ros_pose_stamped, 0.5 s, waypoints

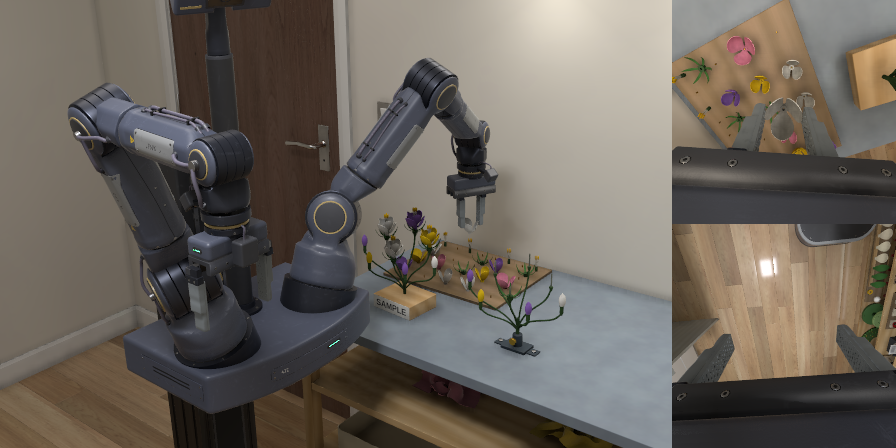R 358 -337 416, 0 0 -100, 0 100 0, 110. L 120 635 190, 0 0 -100, -49 -87 0, 39. Base. Camera 1239 -1063 973, -63 68 -36, 74 67 -4
right_pose: {position: {x: 0.3585, y: -0.3367, z: 0.4158}, orientation: {x: -0.001, y: -1.000, z: 0.000, w: 0.001}}
right_gripper: {position: 0.1100}
left_pose: {position: {x: 0.1196, y: 0.6353, z: 0.1904}, orientation: {x: -0.967, y: 0.254, z: 0.000, w: 0.001}}
left_gripper: {position: 0.0387}
base: {forward: 0.0000, left: 0.0000, turn_left: 0.000}

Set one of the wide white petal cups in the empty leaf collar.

right_pose: {position: {x: 0.3586, y: -0.3372, z: 0.4155}, orientation: {x: -0.001, y: -1.000, z: -0.001, w: 0.000}}
left_pose: {position: {x: 0.2069, y: 0.5583, z: 0.2238}, orientation: {x: -0.967, y: 0.255, z: -0.001, w: -0.002}}
left_gripper: {position: 0.0361}
base: {forward: 0.0001, left: -0.0001, turn_left: 0.000}
